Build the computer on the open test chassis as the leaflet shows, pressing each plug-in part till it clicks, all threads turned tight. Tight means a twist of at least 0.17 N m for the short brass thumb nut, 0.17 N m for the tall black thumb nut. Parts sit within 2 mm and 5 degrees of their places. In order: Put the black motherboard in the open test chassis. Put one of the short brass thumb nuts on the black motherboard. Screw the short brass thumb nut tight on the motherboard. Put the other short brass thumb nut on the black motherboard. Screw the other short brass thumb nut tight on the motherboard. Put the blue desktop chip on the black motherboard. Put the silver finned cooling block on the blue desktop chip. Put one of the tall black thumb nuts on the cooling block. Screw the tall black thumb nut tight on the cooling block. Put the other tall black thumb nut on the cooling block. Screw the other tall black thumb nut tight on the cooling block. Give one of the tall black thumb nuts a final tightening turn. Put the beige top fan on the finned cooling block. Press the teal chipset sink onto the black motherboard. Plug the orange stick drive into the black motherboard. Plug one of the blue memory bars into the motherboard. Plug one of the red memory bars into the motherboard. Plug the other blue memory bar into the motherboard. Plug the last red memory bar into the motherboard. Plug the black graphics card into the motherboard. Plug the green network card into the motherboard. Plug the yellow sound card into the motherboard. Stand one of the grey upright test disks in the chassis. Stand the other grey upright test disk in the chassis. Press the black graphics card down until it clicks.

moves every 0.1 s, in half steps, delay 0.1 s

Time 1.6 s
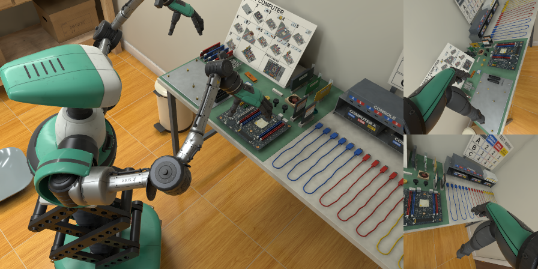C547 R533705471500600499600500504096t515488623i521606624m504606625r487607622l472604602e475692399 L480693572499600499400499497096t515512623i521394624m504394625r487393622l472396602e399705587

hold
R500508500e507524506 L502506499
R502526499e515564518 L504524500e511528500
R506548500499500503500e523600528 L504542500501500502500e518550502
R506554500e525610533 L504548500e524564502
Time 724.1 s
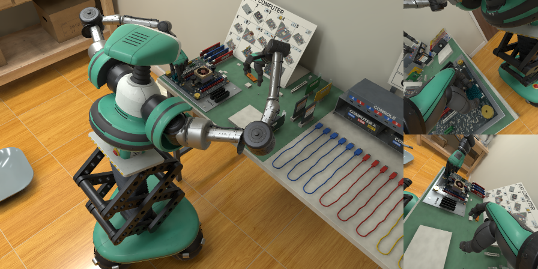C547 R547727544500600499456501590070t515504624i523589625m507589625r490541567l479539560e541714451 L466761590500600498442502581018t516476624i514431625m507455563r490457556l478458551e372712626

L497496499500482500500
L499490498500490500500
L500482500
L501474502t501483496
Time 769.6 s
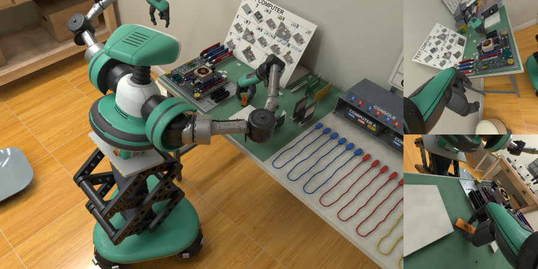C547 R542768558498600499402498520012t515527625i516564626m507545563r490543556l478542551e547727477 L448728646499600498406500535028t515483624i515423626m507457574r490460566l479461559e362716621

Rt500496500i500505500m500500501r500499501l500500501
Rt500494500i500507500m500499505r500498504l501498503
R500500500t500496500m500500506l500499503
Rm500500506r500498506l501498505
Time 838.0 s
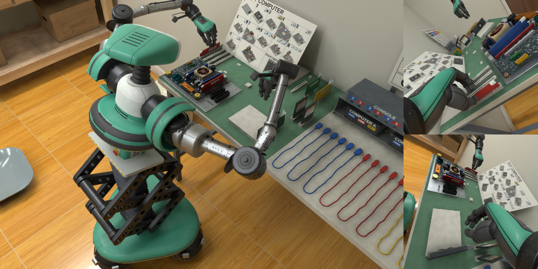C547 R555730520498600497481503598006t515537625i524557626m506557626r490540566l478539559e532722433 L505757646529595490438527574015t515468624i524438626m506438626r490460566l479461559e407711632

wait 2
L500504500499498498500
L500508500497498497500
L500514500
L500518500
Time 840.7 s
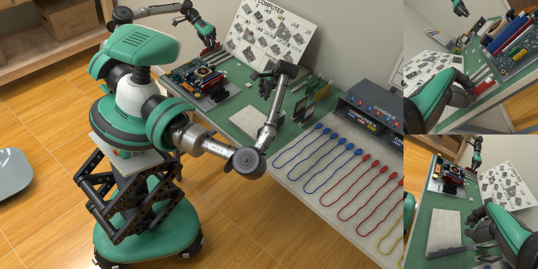C547 R555730520498600497481503598006t515537625i524557626m506557626r490540566l478539559e532722433 L506760646530595489438528573001t515462624i524446625m506445625r490459558l479460553e407713632

L496458489501498497500
L485456467503500497500r500499498l500499499
L470466438505500496500
L459478415505502496500
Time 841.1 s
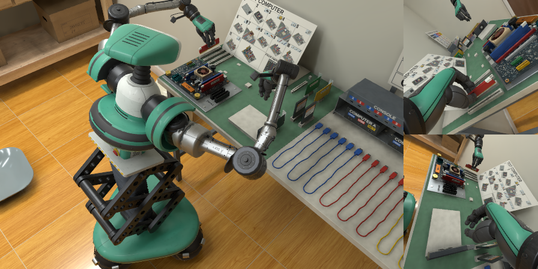C547 R555730520498600497481503598006t515537625i524557626m506557626r490540566l478539559e532722433 L502753638532594491438528574001t515462624i523446625m506445625r490458556l478459552e399710631

L455482404504502494500r499499499l500499499
L456482399506502493500
L456482399506500493500
L456482401504502494500
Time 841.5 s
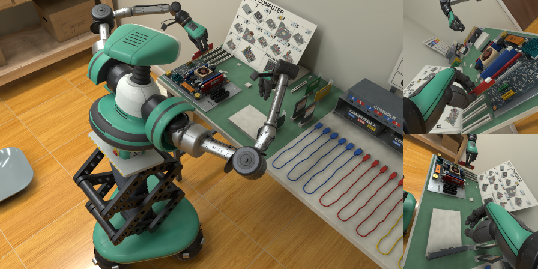C547 R555730520498600497481503598006t515537625i524557626m506557626r490540566l478539559e532722433 L494750620536593495440527575001t515462624i523446625m506445625r490458556l478458551e382710629

L458484407504502494500
L467494423504502494500
L475512445
L485524467
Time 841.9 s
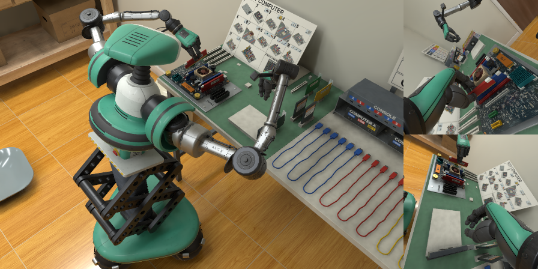C547 R555730520498600497481502598006t515537625i524557626m506557626r490540566l478539559e532722433 L487749604540592498442527576001t515462624i523446625m506445625r490458556l478458551e373714626

L493524488
L499516496
L500508500
hold
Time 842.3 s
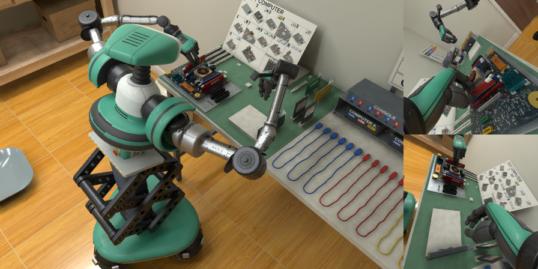C547 R555730520498600497481503598006t515537625i524557626m506557626r490540566l478539559e532722433 L486752602539592497442527576001t515462624i523446625m506445625r490458556l478458551e372715626

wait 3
L500500500502500499500
L499502498
L501504497503500501500
L503508497503502503500
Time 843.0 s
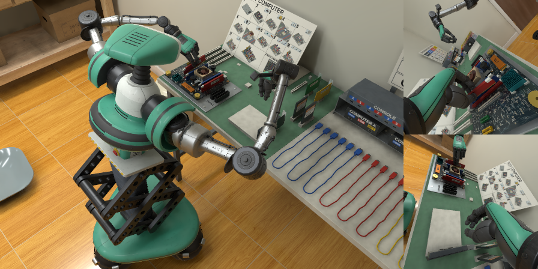C547 R555730520498600497481503598006t515537625i524557626m506557626r490540566l478539559e532722433 L486753602539592498442526577001t515462624i523446625m506445625r490458556l478458551e372715626

L503508497505502502500
L501508497
L499508498
L499508498501500502500
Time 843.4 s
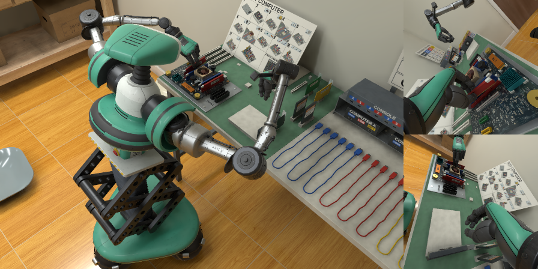C547 R555730520498600497481503598006t515537625i524557626m506557626r490540566l478539559e532722433 L486755602538592500442524578001t515462624i523446625m506445625r490458556l478458551e373714626

L497506497t501485495m500507497r500499500
L496504495
L494502496498500501500
L494500496
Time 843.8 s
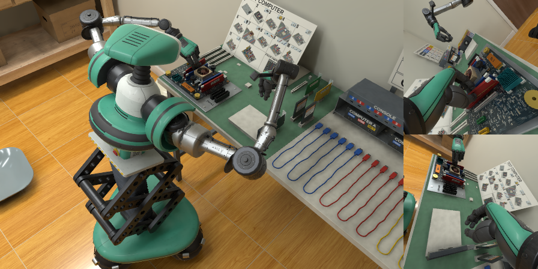C547 R555730520498600497481503598006t515537625i524557626m506557626r490540566l478539559e532722433 L486756601537593500442523578001t515462624i523446625m507445625r490457556l478458551e373715626

L497502497497500503500
L500504500494500507500
L503508501491500510500
L503508501492500512500
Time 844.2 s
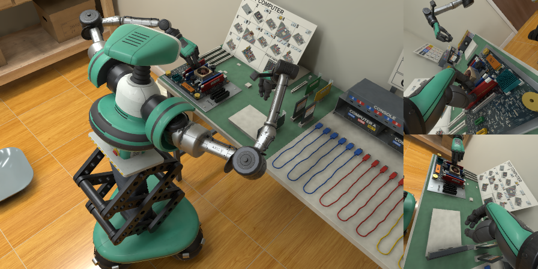C547 R555730520498600497481503598006t515537625i524557626m506557626r490540566l478539559e532722433 L485757601534594497441524577001t515462624i523446625m507445625r490457556l478458551e374714627

L502508499493500511500
L502508499493500509500
L503508501494500507500
L503510501496500506500
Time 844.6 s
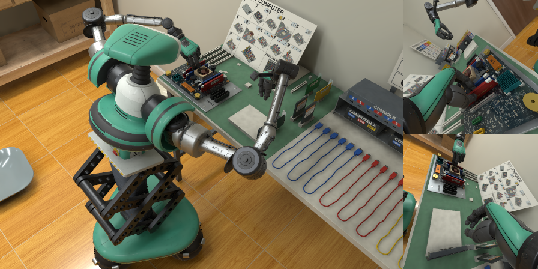C547 R555730520499600497481503598006t515537625i524557626m506557626r490540566l478539559e532722433 L486758601528596491439525575001t515462624i523446625m507446625r490457556l478458551e377712628

L503512501
hold
L500500500500500500500t501484494m499505499
L499500498499500503500
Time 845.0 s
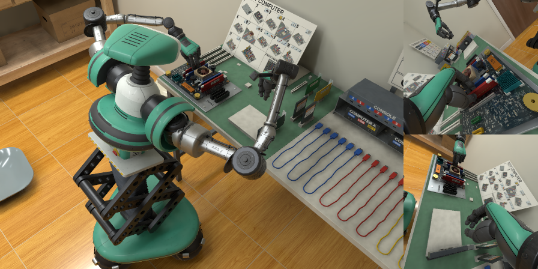C547 R555730520499600497481503598006t515537625i524557626m506557626r490540566l478539559e532722433 L486758601527596491439525575001t515462624i523446625m507447624r490457556l478458551e377712628

L501502497
hold
hold
hold
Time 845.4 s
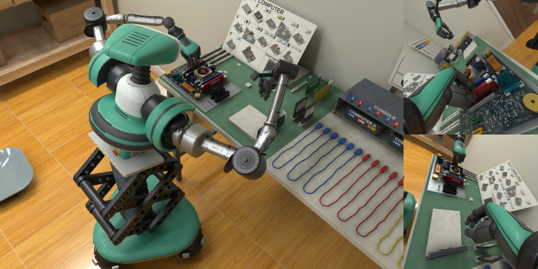C547 R555730520499600497481503598006t515537625i524557626m506557626r490540566l478539559e532722433 L486758601527596490439525575001t514463624i523446625m506447625r490457556l478458551e377712628

hold
L500500494507502502500
L500496489517502500500
L500494487521502499500
L498494488
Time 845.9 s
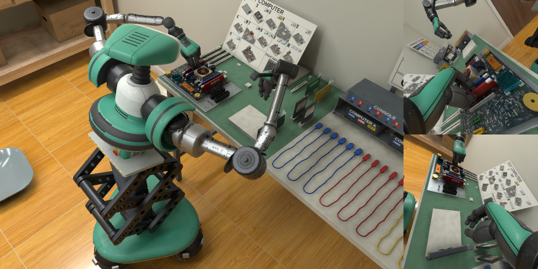C547 R555730520498600497481503598006t515537625i524557626m506557626r490540566l478539559e532722433 L486757601527596497439519577001t515463624i523446625m506447625r490457556l478458551e377710627

L497498493505500502500
L499502496498500505500i499505498
L501506497496500506500
L501508497493500509500
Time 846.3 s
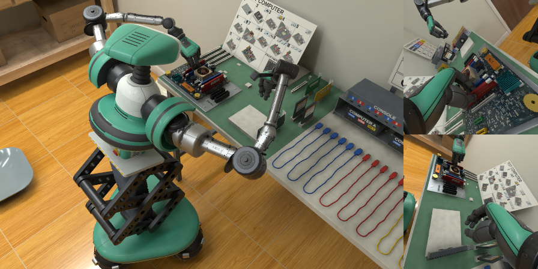C547 R555730520498600497481503598006t515537625i524557626m506557626r490540566l478539559e532722433 L486757600526597500439516578001t514463624i523447625m506447625r490457556l478458551e378710627

L504510499492502512500
L504512499492502512500
L504514499493500509500
L504516500495500508500t503482493m500502499
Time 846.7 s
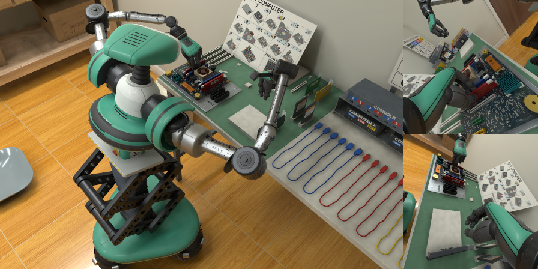C547 R555730520499600497481503598006t515537625i524557626m506557626r490540566l478539559e532722433 L486757600520598495439517577001t514463625i523447625m506448624r490457556l478458551e381708628

L500500500502500499500
hold
Lt502484494i499507497m500506497
hold
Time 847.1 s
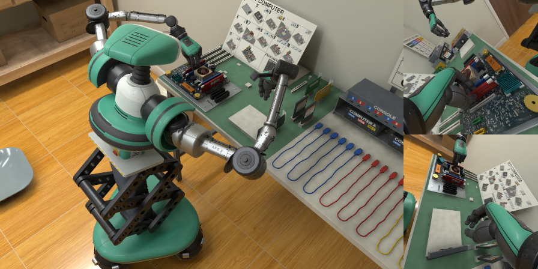C547 R555730520498600497481503598006t515537625i524557626m506557626r490540566l478539559e532722433 L486757601520598495439517577001t515463624i523446625m506447624r490457556l478458551e381708628

hold
hold
L499496498
L501490497
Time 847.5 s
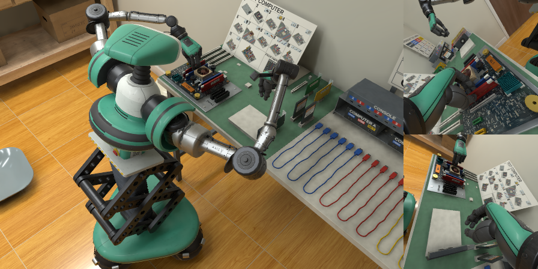C547 R555730520498600497481503598006t515537625i524557626m506557626r490540566l478539559e532722433 L486757601520598495438517577001t515463624i524447625m507447624r490457556l478458551e381708628

L502484499504500499500
L503482501509500495500
L503484501511500494500
L503488501511500494500
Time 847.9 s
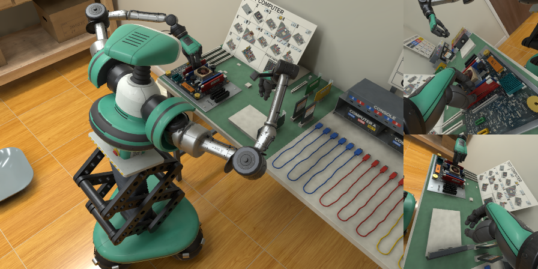C547 R555730520498600497481503598006t515537625i524557626m506557626r490540566l478539559e532722433 L487754601522597499439515578001t515463624i524447625m507447624r490457556l478458551e380707627

hold
hold
hold
L500490500
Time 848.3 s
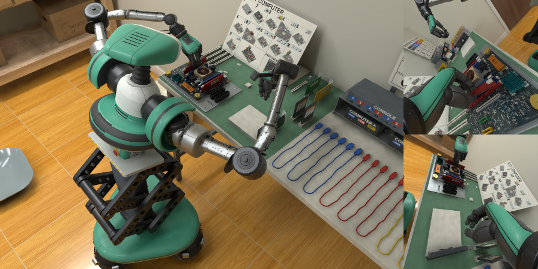C547 R555730520498600497481503598006t515537625i524557626m506557626r490540566l478539559e532722433 L487753601524597502439513578001t515463624i524447625m507447624r490457556l478458551e380707627

L500480500
L505466507t502485495i498506498m499508496
L510462522503498501500
L522476552503498503500
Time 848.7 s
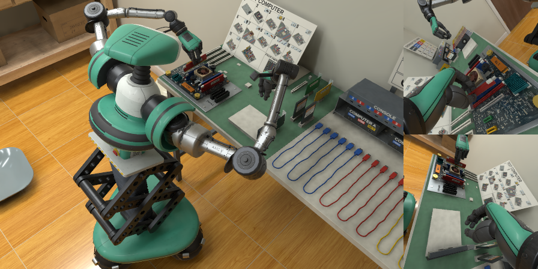C547 R555730520499600497481503598006t515537625i524557626m506557626r490540566l478539559e532722433 L488747604523597503439512578001t515463624i523447625m507447624r490457556l478458551e381705627

L533496577503498503500
L541508591505498502500
L545510596508498503500
L546510598508496503500
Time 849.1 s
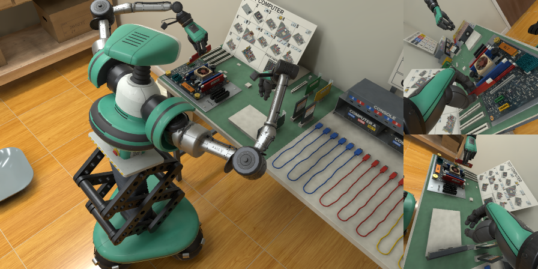C547 R555730520499600497481503598006t515537625i524557626m506557626r490540566l478539559e532722433 L497748623521598507437508578001t515463624i523447625m507447624r490457556l478458551e390702628

L544512599508496503500
L542512593
L538512584505498502500
L528520564505498502500
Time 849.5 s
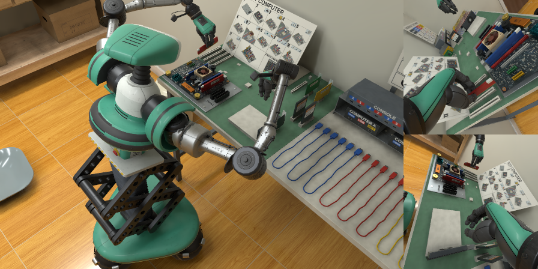C547 R555730520499600497481503598006t515537625i524557626m506557626r490540566l478539559e532722433 L505750640519598509436505577001t515463624i523447625m507447624r490457556l478458551e404703629

L517530540
L507530519
L502522506502498499500
L498512501
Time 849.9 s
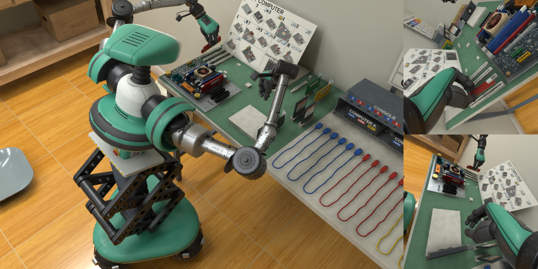C547 R555730520499600497481503598006t515537625i524557626m506557626r490540566l478539559e532722433 L507756646518598511435503576001t515463624i523447625m507447624r490457556l478458551e408705630

hold
hold
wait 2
L500500500500502500500
L498502501498504501500
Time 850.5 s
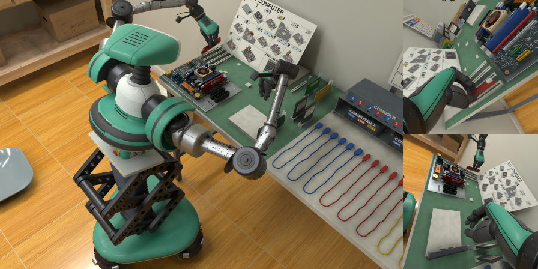C547 R555730520498600497481503598006t515537625i524557626m506557626r490540566l478539559e532722433 L507757646519598512436503577001t515463624i523447625m507447624r490457556l478458551e408705630

L498506501497506499500
L498508501496506500500
L498510501496506500500
L500508500
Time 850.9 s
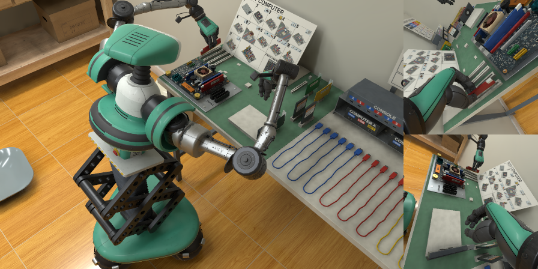C547 R555730520498600497481503598006t515537625i524557626m506557626r490540566l478539559e532722433 L507758646519598508439505579001t515463624i523447625m507447624r490457556l478458551e409707630

L497508499
L497506497
L495504498
L494502496501500502500t501486495
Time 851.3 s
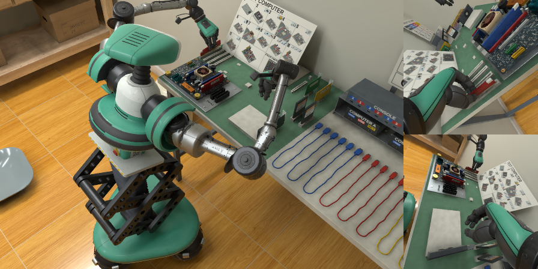C547 R555730520498600497481503598006t515537625i524557626m506557626r490540566l478539559e532722433 L506760645519598508439506579001t515463624i523447625m507447624r490457556l478458551e409707631

L497502497497500503500
L499504498496500506500
L503506501494500507500
L503506501493500509500
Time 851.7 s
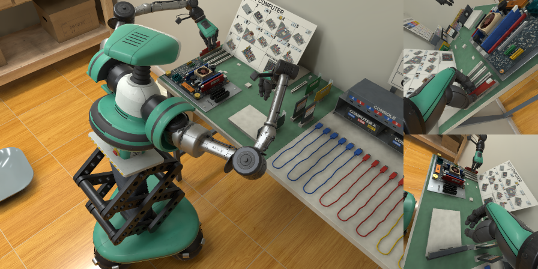C547 R555730520498600497481503598006t515537625i524557626m506557626r490540566l478539559e532722433 L506761645516599506439505579001t515463624i523447625m507447624r490457556l478458551e411708630

L503504501493500509500
L503504501494500507500
L503504501494500507500
L503504501494500507500
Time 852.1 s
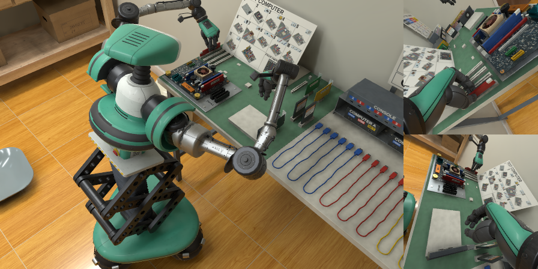C547 R555730520499600497481503598006t515537625i524557626m506557626r490540566l478539559e532722433 L506761645510600500439506579001t515463624i523447625m507447624r490457556l478458551e415709630

L503506501
L500506500502500499500
hold
hold
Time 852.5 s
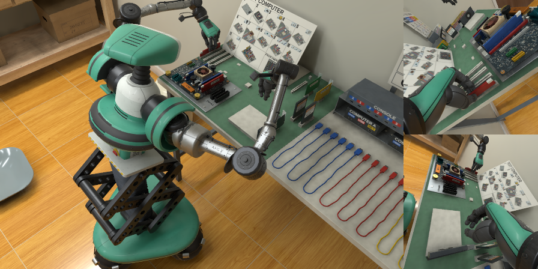C547 R555730520499600497481503598006t515537625i524557626m506557626r490540566l478539559e532722433 L506762645510600500439506579001t515463624i523447625m507447624r490457556l478458551e416709630

hold
L500500500
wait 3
L500500500
hold
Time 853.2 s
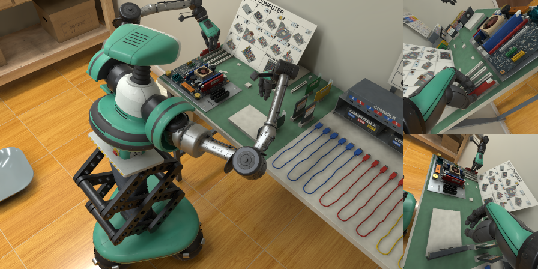C547 R555730520498600497481503598006t515537625i524557626m506557626r490540566l478539559e532722433 L506761645510600500439506579001t515463625i523447625m507447624r490457556l478458551e416709630

hold
Lt500486496m499508496
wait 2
L500500500
hold
Lt500488496i499505498m499507497
L500502500t500496499i500502500m499503499
L501506502t500501500i500499500m500499500
Lt500501500i500499500
Lt500502500i500498500m501498500
Lt500502500i500497500m500498500
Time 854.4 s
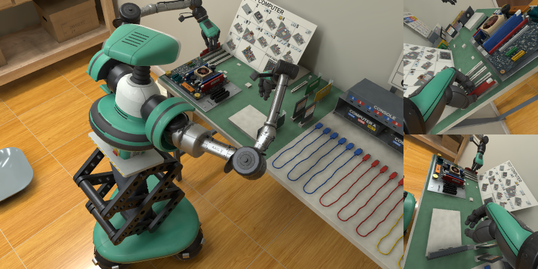C547 R555730520498600497481503598006t515537625i524557626m506557626r490540566l478539559e532722433 L507762646510600500439506579005t515465625i523445625m507446624r490457556l478458551e416709630

Lt500505500i500494500m500494500r500500501l500500501
Lt500504500i500494500m500493501r500503503l500502504
Lt500502500m500495501r500502506l500501503
Lm499497501r500501504l501502505
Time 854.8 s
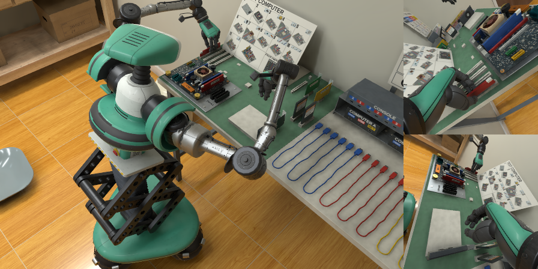C547 R555730520498600497481503598006t515537625i524557626m506557626r490540566l478539559e532722433 L507762646510600500439506579015t515469625i523439625m507440625r490459558l478459553e416709630

Lr500500503l500500503
L497494499r500500502l500500503
L497490499r500500502l500500502
L500486500r500500502
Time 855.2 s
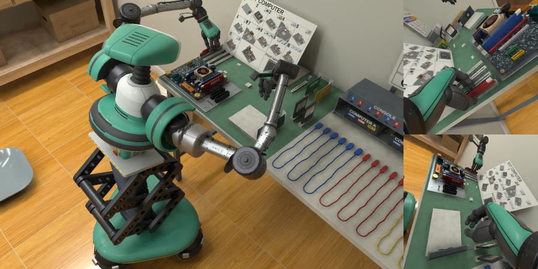C547 R555730520498600497481503598006t515537625i524557626m506557626r490540566l478539559e532722433 L506762646510600500439506579016t515469625i523438625m506438625r490459562l478460557e416709630

L500484500r500500502l501500501
L500480500r500500502l501500501
L500478500
L498466501499498496500e494502502
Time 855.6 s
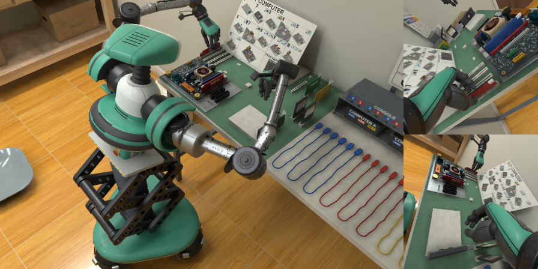C547 R555730520498600497481503598006t515537625i524557626m506557626r490540566l478539559e532722433 L506758646510600500439506579016t515469625i523438625m506438625r490459565l479460559e416707629

L496454501495498491500r500501501l500501501e484504504
L491458505488496479500
L490474508482494468500
L492506507485494471500
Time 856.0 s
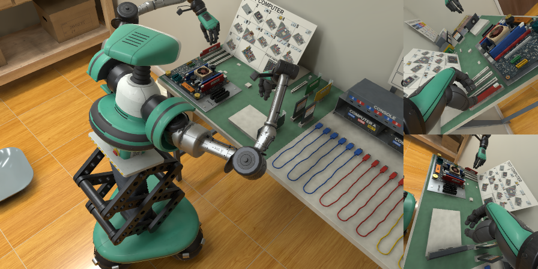C547 R555730520498600497481502598006t515537625i524557626m506557626r490540566l478539559e532722433 L506750646520598495438516577016t515469625i523438625m506438625r490460566l478461560e410710631

L495530504491496482500
L498534501495500493500
L500526500
L500514500
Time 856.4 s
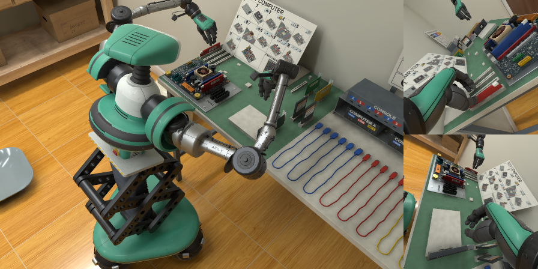C547 R555730520498600497481503598006t515537625i524557626m506557626r490540566l478539559e532722433 L506755647531595489439528574016t515469625i523438625m506438625r490460566l478461560e406714632

hold
hold
hold
hold
L501504497500498500500
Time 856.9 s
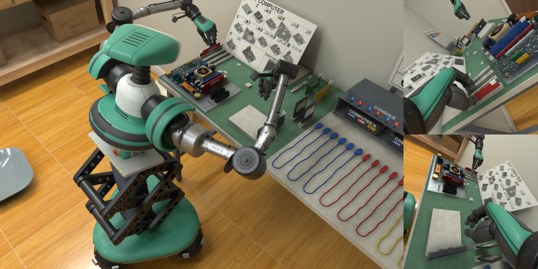C547 R555730520498600497481503598006t515537625i524557626m506557626r490540566l478539559e532722433 L506756647530595489439528574016t515469625i523438625m506438625r490460566l478461560e406714632

L500508496
L501516497499498498500
L499520498
L499520498
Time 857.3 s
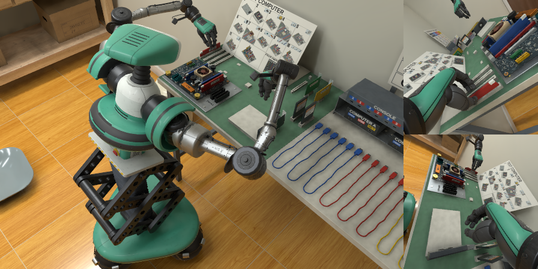C547 R555730520498600497481503598006t515537625i524557626m506557626r490540566l478539559e532722433 L506759646531594489438529573016t515469625i523438625m506438625r490460566l478461560e406716633

L500514500
L500506500
hold
Lt500495500i500503500m500503500
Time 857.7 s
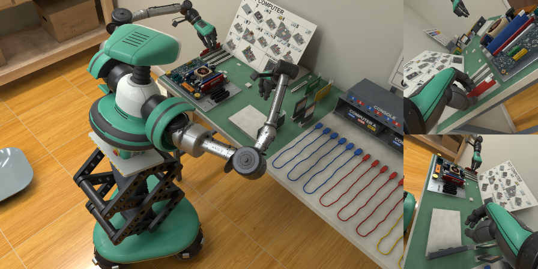C547 R555730520498600497481503598006t515537625i524557626m506557626r490540566l478539559e532722433 L506761646531594489438529573016t515469625i523438625m506438625r490460566l478461560e406716633

Lt500493500i500505500m500505500
Lt500493500i500505500m500505500
Lt500493500i500506500m500506500
Lt500493500i500506500m500506500
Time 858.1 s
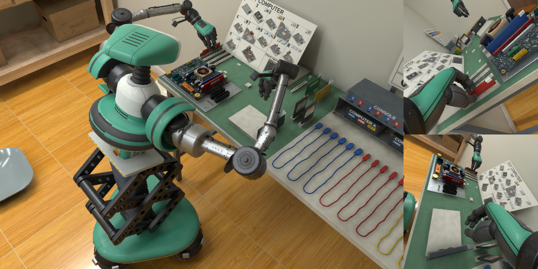C547 R555730520498600497481503598006t515537625i524557626m506557626r490540566l478539559e532722433 L506761646531594489438529573004t515462626i524444626m506443626r490460566l478461560e406716633

Lt500496499i500503500m500501499
Lt501490496i499503498m500503497r500500499l501500499
Lt502484494i499505497m500506496r500500497l501500497
Lt502481492i498508496m499508496
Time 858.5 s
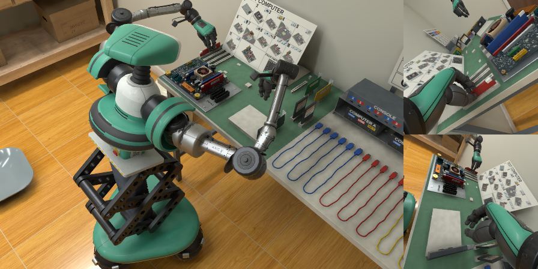C547 R555730520498600497481503598006t515537625i524557626m506557626r490540566l478539559e532722433 L506761646531594489438529573002t515461625i524444626m507443625r490460565l479461559e406716633

Lt502482493r500500497l501500497
Lr500500497l501499497
hold
Lr500500497l500500498
Lr500499497l500500498
L500488500
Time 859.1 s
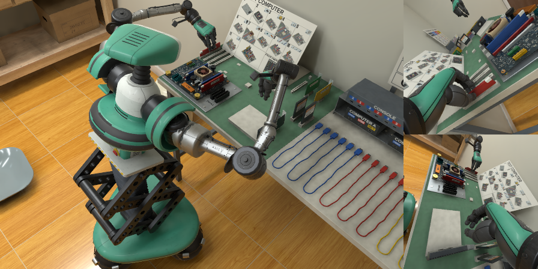C547 R555730520498600497481503598006t515537625i524557626m506557626r490540566l478539559e532722433 L506761646531594489438529573001t514460625i523445625m506444625r490460559l479461554e406716633

L499476496
L494460483r500499498l500499498
L484454463502500499500
L470458432505500496500
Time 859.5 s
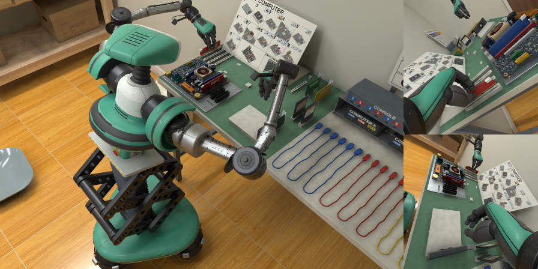C547 R556730520498600497481503598006t515537625i524557626m506557626r490540566l478539559e532722433 L505755643531594490438528573001t515460625i523445625m506444625r490459557l478460552e402714632

L458470405506500493500r500499499l500499499
L449478389508500493500
L448478385508500493500
L449478387507502491500
